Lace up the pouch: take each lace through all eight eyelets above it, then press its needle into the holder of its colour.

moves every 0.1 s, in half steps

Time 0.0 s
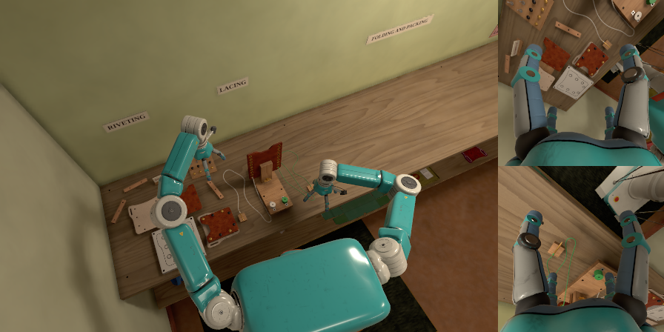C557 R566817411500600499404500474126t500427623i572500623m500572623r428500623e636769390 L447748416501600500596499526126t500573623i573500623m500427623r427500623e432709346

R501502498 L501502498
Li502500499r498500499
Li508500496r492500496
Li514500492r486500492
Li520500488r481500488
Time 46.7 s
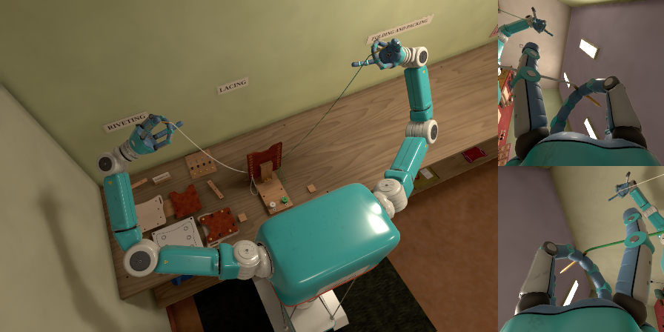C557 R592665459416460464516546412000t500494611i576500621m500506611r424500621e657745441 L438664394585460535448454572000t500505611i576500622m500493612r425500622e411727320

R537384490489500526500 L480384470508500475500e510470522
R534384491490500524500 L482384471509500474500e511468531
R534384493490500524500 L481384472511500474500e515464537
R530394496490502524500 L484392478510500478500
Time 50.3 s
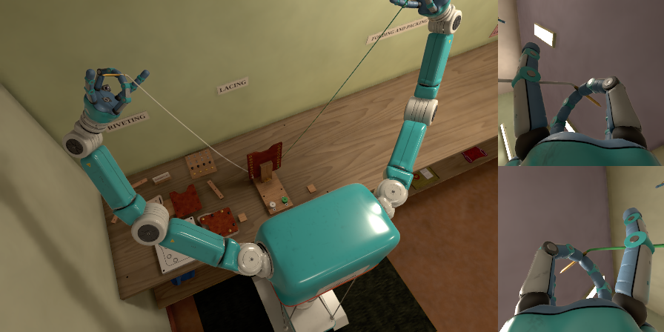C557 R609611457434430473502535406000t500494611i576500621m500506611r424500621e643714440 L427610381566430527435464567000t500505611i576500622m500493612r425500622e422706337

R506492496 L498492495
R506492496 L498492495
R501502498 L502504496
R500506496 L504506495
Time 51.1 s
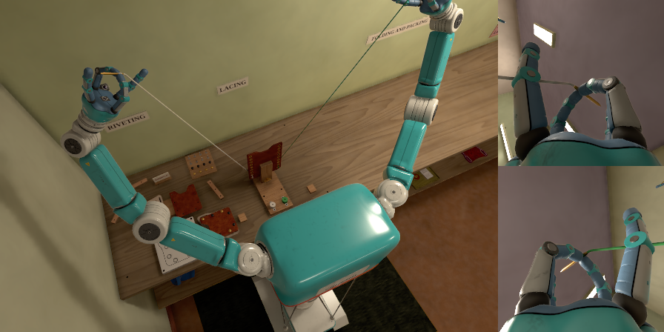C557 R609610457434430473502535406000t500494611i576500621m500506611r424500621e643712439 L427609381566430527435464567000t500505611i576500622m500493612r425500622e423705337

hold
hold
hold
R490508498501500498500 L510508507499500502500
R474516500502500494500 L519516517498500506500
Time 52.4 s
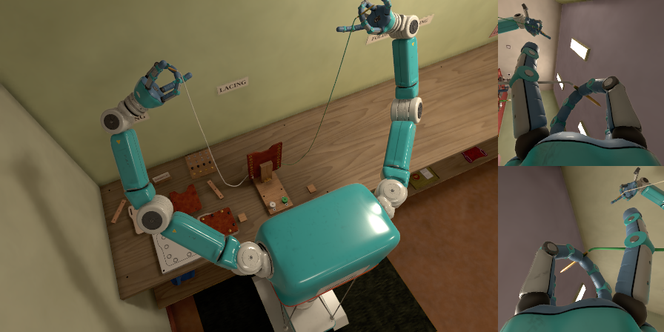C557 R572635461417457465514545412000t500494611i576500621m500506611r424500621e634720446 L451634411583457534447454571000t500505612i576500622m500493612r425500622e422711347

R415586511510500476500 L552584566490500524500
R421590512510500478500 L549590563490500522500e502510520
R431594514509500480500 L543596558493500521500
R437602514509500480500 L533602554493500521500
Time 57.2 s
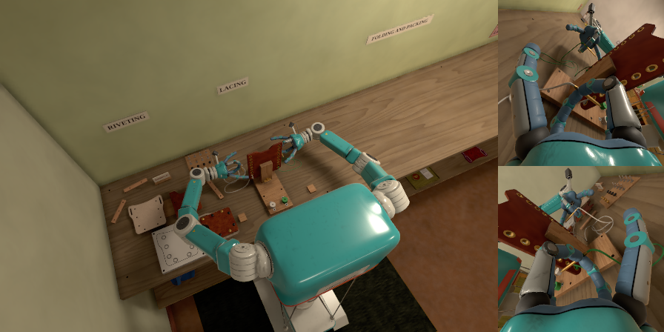C557 R523814473409515461514599505000t500494611i576500621m500506611r424500621e618800438 L475812454591514539513401505000t500505612i575500622m500493612r425500622e429787363

R470502483m500493496 L530502506t500495496m500509493
R470500483501500503500t500504496m500494496 L530502506
R476500485 L525502507500498500500t500496497m500508494
R483502488 L519500506i501500500
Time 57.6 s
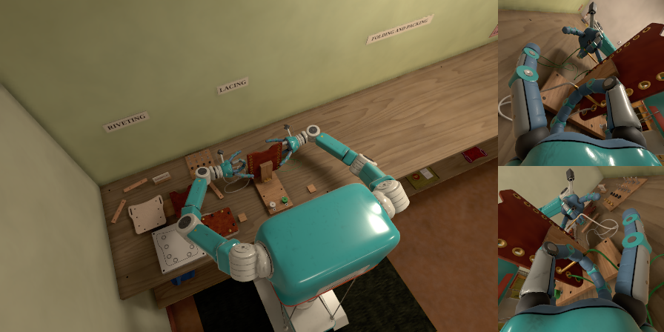C557 R516814470409513461512599505000t500494611i576500622m500506611r424500621e614801438 L482813456591514540513401504000t500505612i575500622m500493612r425500622e431789364

Rt500504497i501500499m500495497r499500500 Lr499500499
R499500497 L503500499i502500499
Ri502500499r498500500 Lr498500499
Li502500499
L501502498
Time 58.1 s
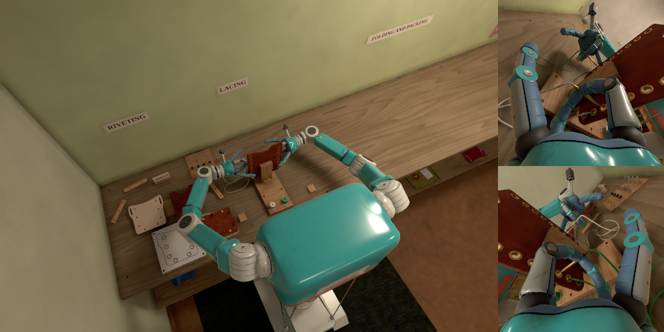C557 R515813469409513461512599505000t500494611i577500621m500506611r422500621e614801437 L483813456591514540513401504000t500505612i577500621m500494612r423500621e431789365

R501502498 L503502499502500501500
Ri501500499r499500499 L503502497
R501502492501500498500 L506502492
R504502486 L506502485500498500500i501500500m500507495r499500499
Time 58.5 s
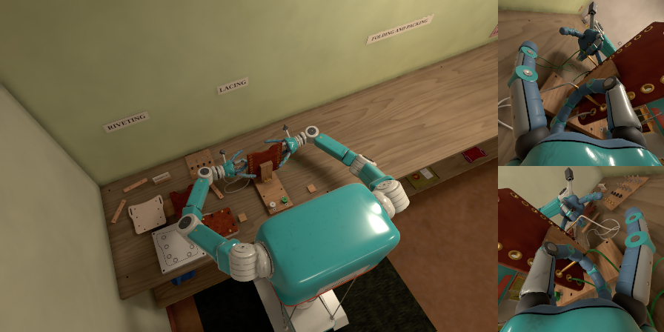C557 R515814468409514461513599505000t500494611i578500620m500506611r422500621e614802437 L484813456590514540513401504000t500505612i578500621m500494612r422500621e431789364

R510502478 L510502478
R513502471 L513502471
R514502467 L512502466
R514502469 L512502466e480496476
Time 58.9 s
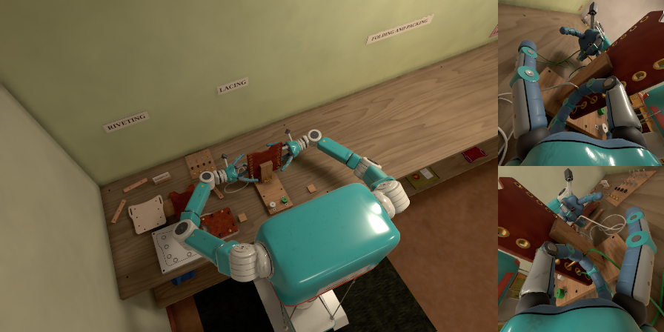C557 R518814463409514461513599506000t500494611i578500620m500506611r421500620e620804435 L486813450590514541513401504000t500505612i579500621m500493612r422500620e428790359

R511502474 L511502474
R508502482 L510502482
L504502491
R502502496
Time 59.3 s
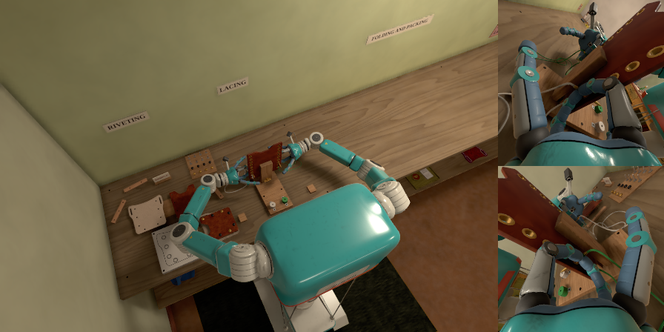C557 R519814459409514461513599506000t500494611i578500620m500506611r421500620e623806433 L488813447590514541513401504000t500505612i579500621m500494612r422500620e425790356

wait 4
L501502498
hold
hold
Rt500502498m500497498 Lt500498498m500504497
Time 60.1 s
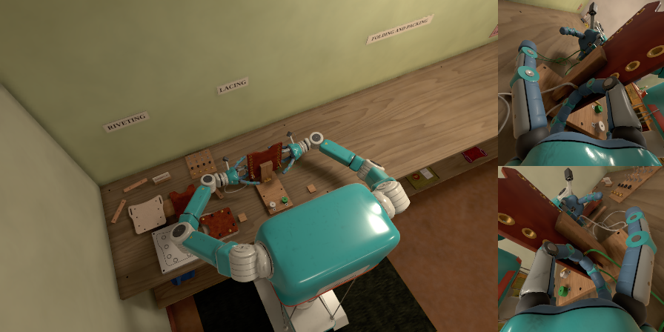C557 R519814459409514461513599506000t500494611i579500620m500506611r421500620e623806433 L488813447590514541513401504000t500505612i579500621m500494612r422500620e425790356

Rt500499500m500499500 Lt500499500m500501500
Rt500498500m500502500 Lt500502500m500498500
Rt500497500m500503500 L501502498t500503500m500497500
Rt500496500m500505500 Lt500504500m500496500
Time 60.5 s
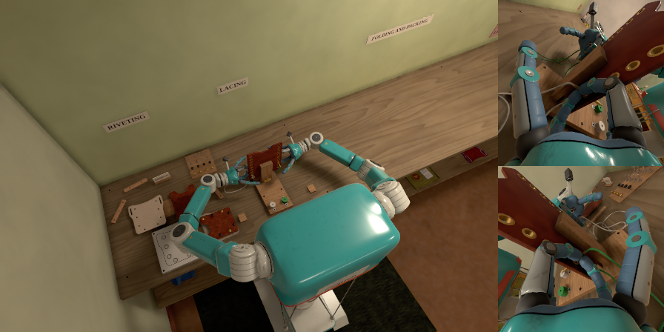C557 R519814459409514461513599505002t500492611i579500620m500507611r421500620e623806433 L488813447590514541513401504001t500507612i579500621m500492612r422500620e425790356

Rt500493500i507500497m500509500r494500496 Lt500508500i505500497m500492500r495500498
Rt500494500i512500493r489500493 Lt500508499i510500494r491500495
Ri513500492m500505500r486500491 Li511500493m500495499r490500494
Rt500498500i510500493r489500493 Li510500493r490500493
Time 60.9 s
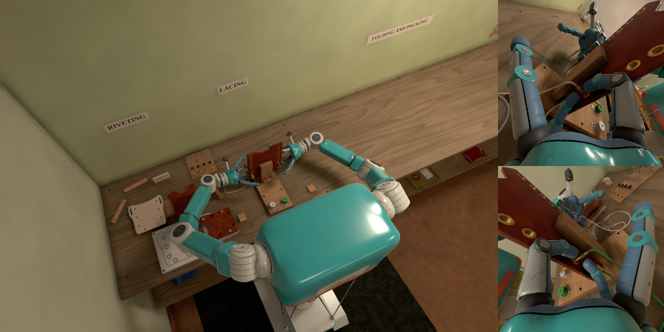C557 R519814459409514461513599505016t500485611i589500615m500515611r412500615e623806433 L488813447590514541513401504016t500515611i587500616m500485612r414500616e425790356

Ri507500494r493500495 Li507500494r492500494
R506500501r496500497 L495500496i506500495r494500495
R515500505i503500498 L485498494r496500497
R523498508i502500498 L478498490i503500497r497500498
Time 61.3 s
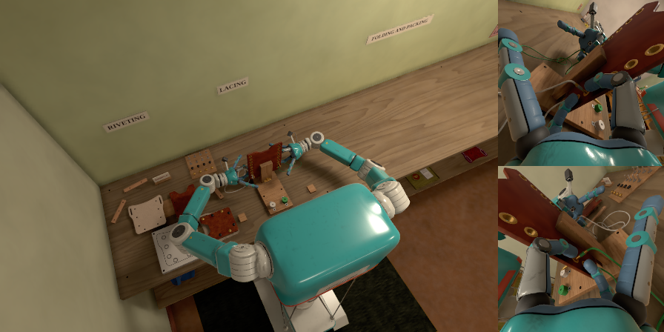C557 R521814460409514461513599505017t500485611i593500611m500515611r405500609e624806433 L486813446590514541513401504018t500516611i594500610m500485611r406500610e425789355

R529498508i503500497r499500499 L473500486498502499500
R530498500 L479500478r499500499
R529500484 L492500468500502500500
R522502475 L502502464
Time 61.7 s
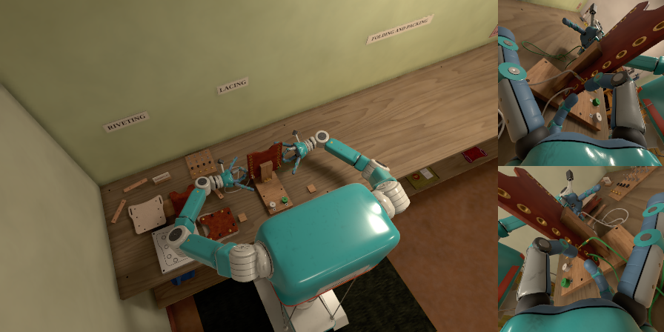C557 R526813461409514461513599506017t500484611i596500609m500515611r404500609e630806432 L482813443591514540513401505018t500516611i596500609m500485611r405500609e422789351

R514504473 L511504470
R507504479 L510504482
R502504490 L506504492
hold
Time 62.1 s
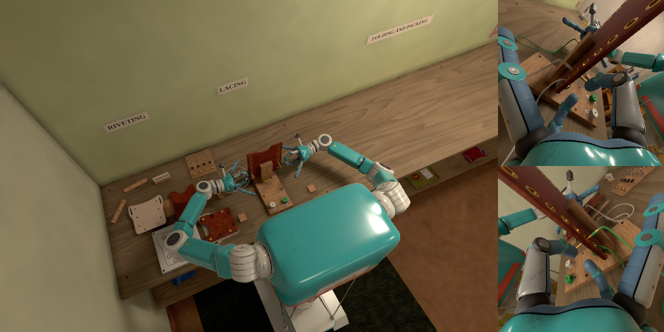C557 R529813456409514461513599506017t500484611i596500608m500515611r404500609e633807430 L484813437591514540513401504018t500516611i596500608m500485611r404500609e421789347

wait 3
R501502498
hold
R501504498
hold
hold
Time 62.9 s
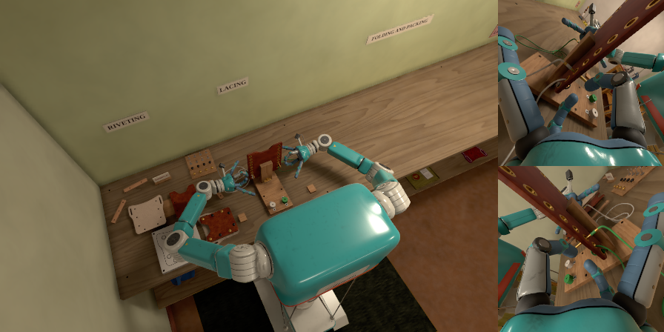C557 R529814456409514461513599505017t500484611i596500608m500515611r404500609e633807430 L484813437591514540513401504018t500516611i596500608m500485611r404500608e421789347

hold
R490500493498508499500 L510500502500494500500
R481500488498516499500 L520500504498486499500
R479500484500518500500 L526500505498482499500
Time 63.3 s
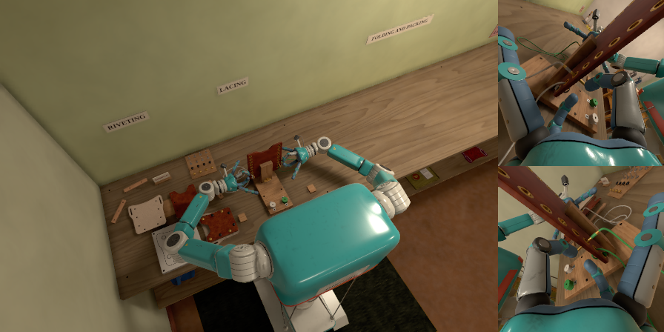C557 R527814455407514466514599504017t500484611i596500608m500515611r404500609e634808429 L486813438589514544513401505018t500516611i596500608m500485611r404500608e421790347

R478498486500518500500 L525500507500482500500
R479500489500516500500 L522502505500486500500
R484500491500514500500 L516502503500488500500
R492500492 L510500502500492500500
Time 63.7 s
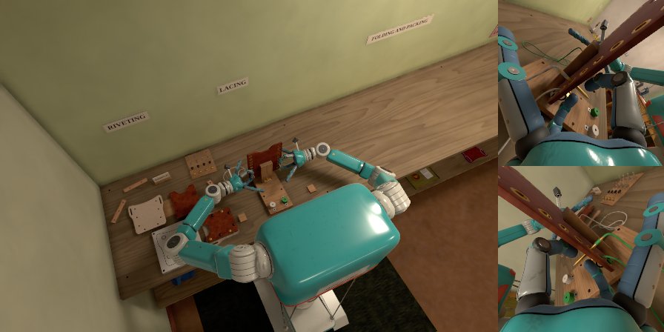C557 R522813453403514478514599502017t500484611i596500608m500515611r404500609e635810427 L491813440583514555512401507018t500516611i596500608m500485611r404500608e421791345

R496500494499504502500 L506500501500496500500
hold
R498502499500502500500
L501502498
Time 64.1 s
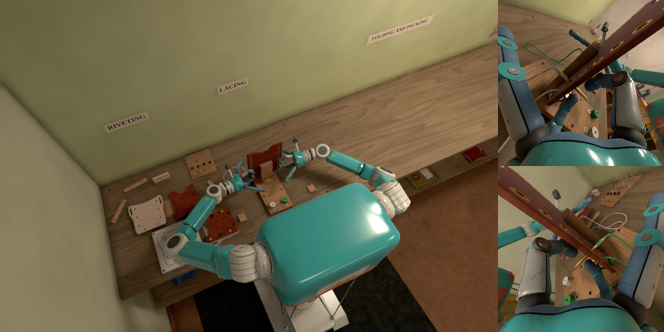C557 R521813452403514480514599502017t500484611i596500608m500515611r404500609e635810426 L491813440582514555512401508018t500516611i596500608m500485611r404500608e421791345

Rt500505500m500495500 Lt500495500m500505500
hold
Rm500495500 Lt500495500m500505500
Rt500505500m500494499 Lt500495500m500505500
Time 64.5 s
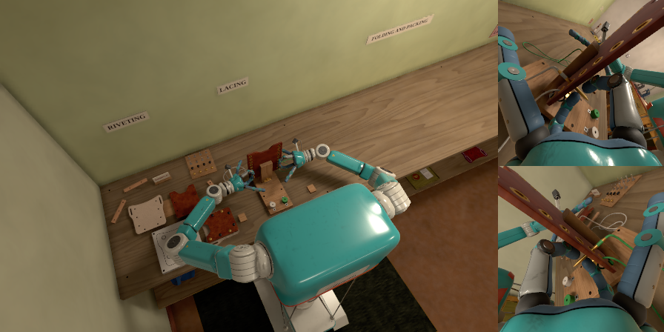C557 R521813452403514480514599501008t500489611i596500608m500511611r404500609e635810426 L491813440582514555512401507008t500511611i596500608m500489611r404500608e421791345

Rm500495499 Lt500495500m500505500
Rt500505500m500495500 Lt500495500m500505500
Rt500505500m500497500 Lt500495500m500505500
Rt500501499i499500501m500498498r501500501 Lt500499499m500502498
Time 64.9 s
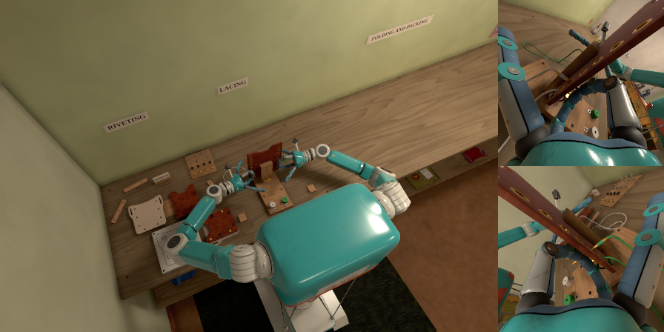C557 R521813452403514480514599501000t500494612i596500608m500508612r404500609e635810426 L491813440582514555512401507000t500506612i596500608m500493612r404500608e421791345

Ri497500503r503500502 Lt500499498i499500501m500503497r502500502
Rt500502499m500496498r503500503 Lt500499498
Ri495500504m500497499r503500502 Li498500502m500502498r503500503
Ri498500502r503500503 Li498500502m500502499r504500503
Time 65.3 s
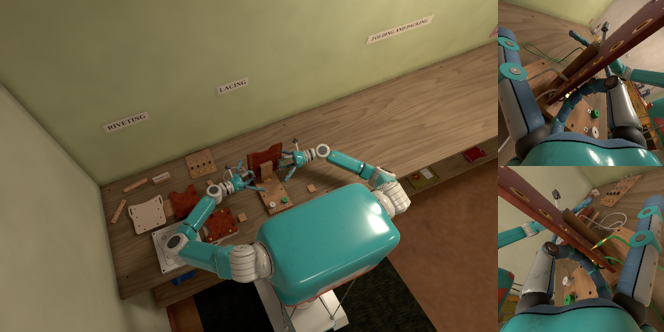C557 R521813452403514480514599501000t500494612i592500612m500507612r407500611e635810426 L491813440582514555512401507000t500506611i595500610m500493611r406500611e421791345

Li497500502r504500503
Rt500502498i499500501r502500502 Li497500503
Ri500500499r500500499
Li497500502r501500501
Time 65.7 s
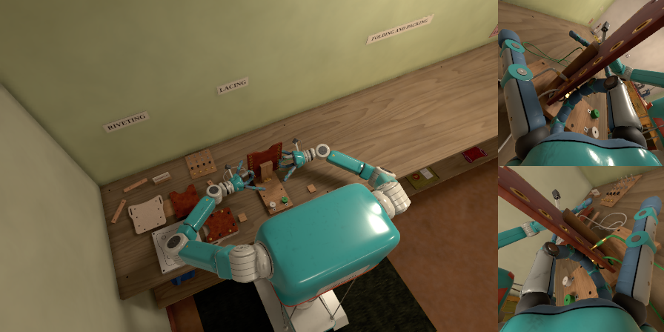C557 R521813452403514480514599501000t500494612i591500613m500507612r409500613e635810426 L491813440582514555512401507000t500506611i592500612m500493611r409500613e421791345

Li499500501
hold
R503502497500496500500 L502502496500502500500i499500500
R506502492500492500500 L503500493500508500500i500500499
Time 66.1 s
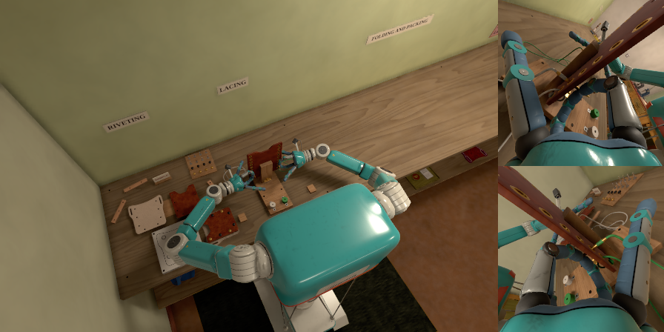C557 R522813452403514478514599502000t500494611i589500615m500507612r411500615e635810426 L491813440583514554512401507000t500506611i590500613m500493611r410500614e421791345

R506502485500486500500 L506500487500514500500
R509502480500480500500 L508500482500520500500i500500501
R512500477500480500500 L510502476500520500500
R514500473500482500500 L510502472500518500500
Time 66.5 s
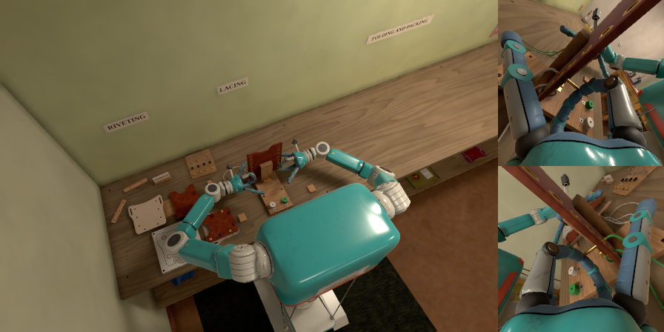C557 R524813447407514465513599503000t500494611i589500615m500507612r411500615e634810427 L493813436590514542513401506000t500506611i591500613m500493611r410500614e421790347

R514502473502488501500 L508502471500512500500
R516502474 L506500472i501500499
R517502481500498500500 L502500475
R517500492 L495500482
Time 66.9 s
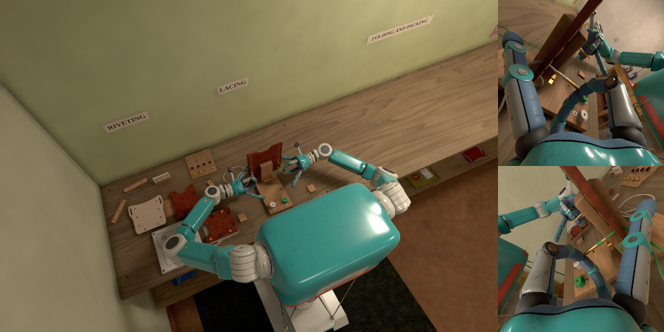C557 R527813443409514461513599504000t500494611i589500615m500507612r411500615e637810426 L494813430591514539513401505000t500506611i591500613m500493611r410500614e420790344

R513500501 L491502492i499500500
R507502509 L488502502
R500502515 L490502509
R495502517 L491502516
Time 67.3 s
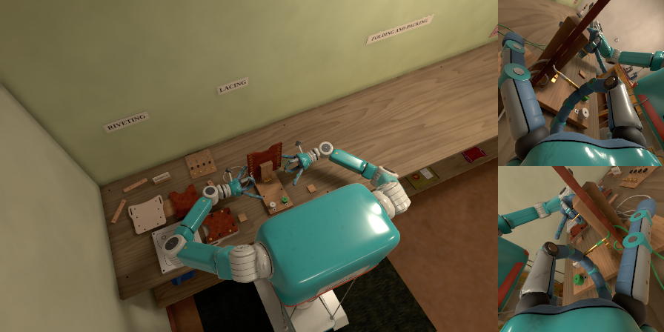C557 R528813445409514461513599504000t500494611i589500615m500507612r411500615e638809426 L492813431591514539513401505000t500506611i589500613m500493611r410500614e420790343

R491502520 L491502520e503494519
R490500524 L490502522e504492521
R490500524 L492502523
R490502522 L490502522
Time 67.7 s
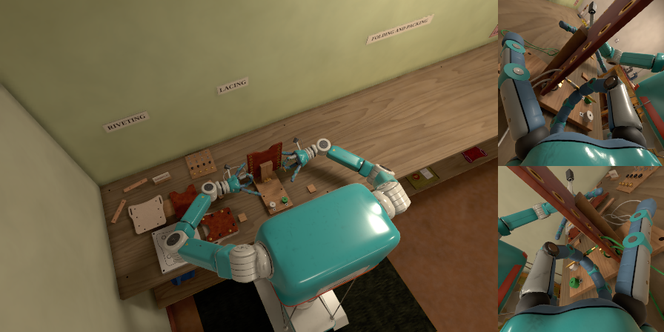C557 R526813450409513461513599504000t500494611i589500615m500507612r411500615e634808428 L490813435591514539513401505000t500506611i589500613m500493611r410500614e421789347

R495502517 L492502518
R494502513 L494500513
R497502507 L498500506
L499502502
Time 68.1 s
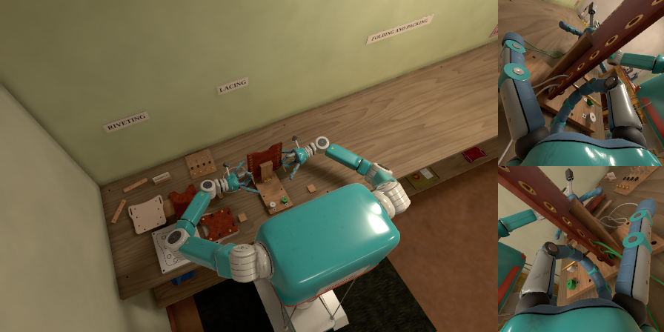C557 R525813452409514461513599504000t500494611i589500615m500507612r411500615e632808430 L489813438591514539513401505000t500506611i589500613m500493611r410500614e422789349

R500502500
L500502500
hold
hold
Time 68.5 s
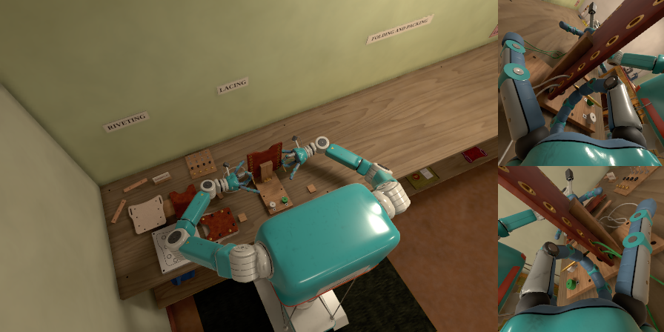C557 R525813453409514461513599504000t500495611i589500615m500507612r411500615e632808430 L489813438591514539513401505000t500506611i589500613m500493611r410500614e422789349

hold
hold
hold
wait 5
Rt500503498i503500498m500494496 Lt500497498i499500501m500505496r501500501
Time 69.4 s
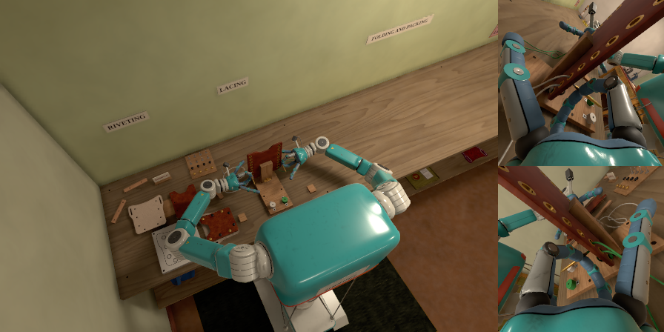C557 R525813452409514461513599504000t500495611i589500615m500507612r411500615e632808430 L489813438591514539513401505000t500506611i589500613m500493611r410500614e422789349

Ri501500499m500493495r498500499e487518486 Li498500502m500506496r504500503
Ri499500500r499500500e473534471 Li497500502r505500503
Rt500504497i498500501r501500500e468536469 Li495500503
Ri495500503r502500501e465532470 Li494500504r504500502
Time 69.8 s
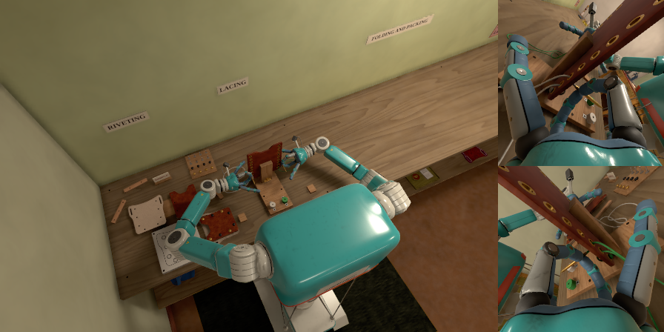C557 R525813452409514461513599504000t500495611i588500615m500507612r412500615e627814425 L489813438591514539513401505000t500506611i586500616m500494611r415500617e422789349

R503500499i494500504e469528471 L499500497r505500503
R512498492501500498500e494516480 L496498485499500502500
R525492487501500494500i494500503r498500498e521504492 L490492472496500505500i496500502r504500502
R542480490497502488500 L481480463489500506500
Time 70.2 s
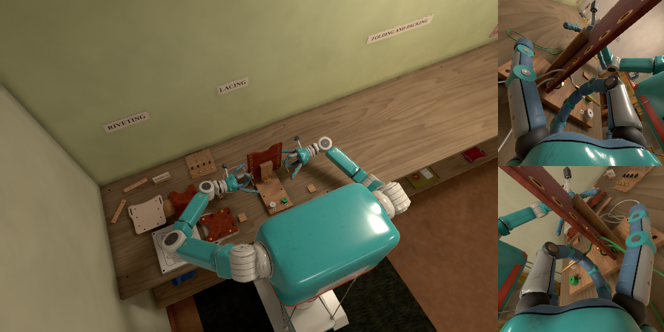C557 R529812451409517462516599504000t500495611i581500619m500507612r417500619e625817420 L487811434591517539515401508000t500506611i581500619m500494611r420500620e420787347

R550466495487504479500 L470466463476496505500
R549454504467510470500 L462454466457490499500
R543446508450514463500 L462446473439486491500
R540440509440518463500 L464442478430482485500
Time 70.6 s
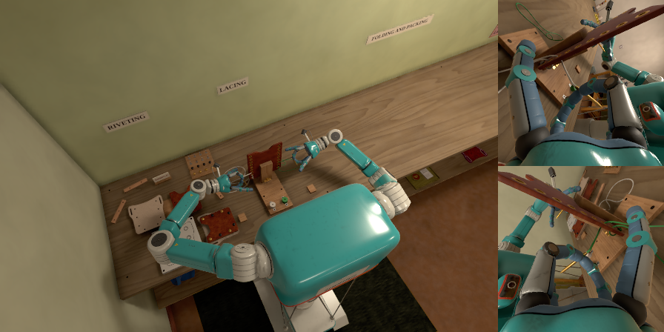C557 R538803452411527463535592481000t500495611i579500620m500507612r417500619e636811425 L480802428589527538512408538000t500506611i580500620m500494611r421500620e412771341

R538438512436520466500 L466440483430480481500
R536436513435522470500 L465438485432478477500
R531438514432522471500 L466438488433478473500e491430485
R529440513431524472500 L470440489432476471500
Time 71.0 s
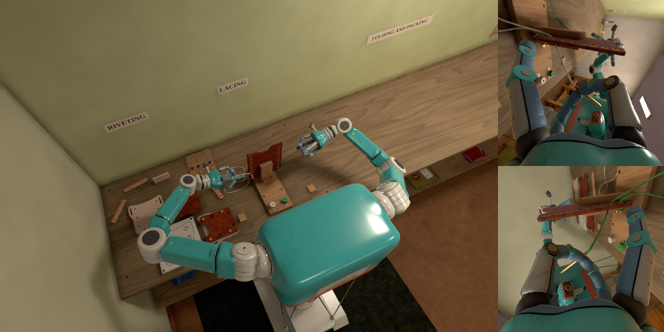C557 R546788456412530463548554431000t500495611i579500620m500507612r417500619e644801432 L472787425588531537485445582000t500506611i580500620m500494611r421500620e409755337

R527442514431524472500 L471442492432476471500
R526440516433524473500 L471442492433476473500
R526438516433524473500e518450519 L470438494433476473500
R526434516431524472500 L470432494434476471500
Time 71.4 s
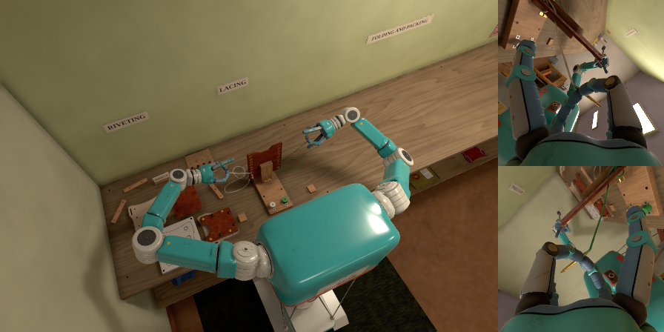C557 R551776459412530463541510409000t500495611i579500620m500507612r417500619e649790436 L466775423587531537464489593000t500506611i580500620m500494611r421500620e408743334

R528424516435522474500 L468422493438478473500
R533408514448518480500 L464408489449484478500
R540394513462512488500 L462396481462488481500
R546390500473508497500 L469390467479492482500
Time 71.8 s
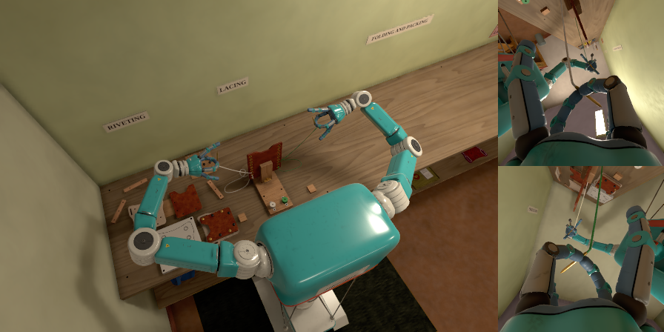C557 R559756463412529463527467409000t500495611i580500620m500507612r417500619e653776440 L458755421588530537454532583000t500506611i580500620m500494611r421500620e410733329

R548392484480504506500 L478390456491496481500
R553392468483502514500 L485392443499498478500
R554396460483502519500e529484484 L491396435502498475500
R553402453483502523500 L493400430504500471500
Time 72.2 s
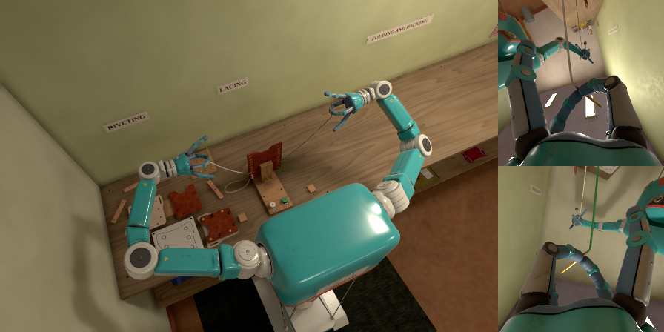C557 R571729456408514463528456415000t500495611i579500620m500507612r417500619e660768438 L454728407591514539459542581000t500506611i580500620m500494611r421500620e411728316

R552404451484500526500 L496402429506500470500
R553402449484500528500 L499402428506500470500
R553402449485500529500 L498402429508500471500
R551402452486498527500 L496400433511500470500
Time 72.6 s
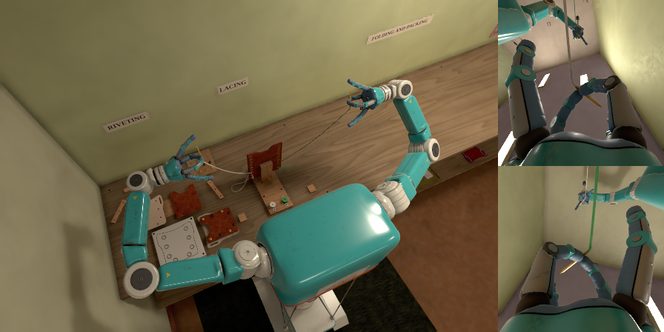C557 R583706446408490463537453420000t500495611i580500620m500507612r417500619e666767433 L454705392592491539469546583000t500506611i580500620m500494611r421500620e414726302

R549398458488498528500 L495398437510500472500
R548394464488500528500e501480503 L492396442509502474500
R547394468489500526500 L491394446510502476500
R545392472490500524500 L489392450510500476500
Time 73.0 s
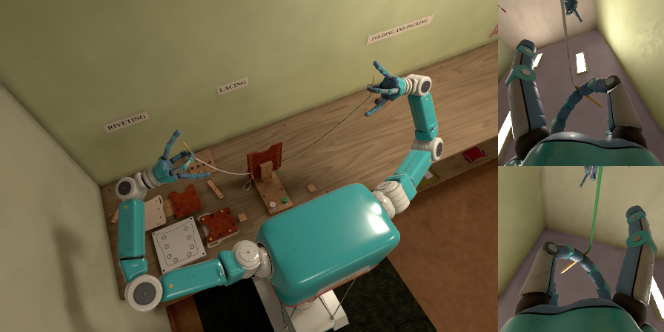C557 R593682438412469464546454424000t500495611i580500620m500507612r417500619e667762433 L452681379588471537478544587000t500506611i580500620m500494611r421500620e418724294

R542392473492500525500 L489392450511500474500
R543392471492500525500 L488390451511500474500
R542390473490500524500 L488388453510500476500
R542390474490500524500 L489390454508500475500
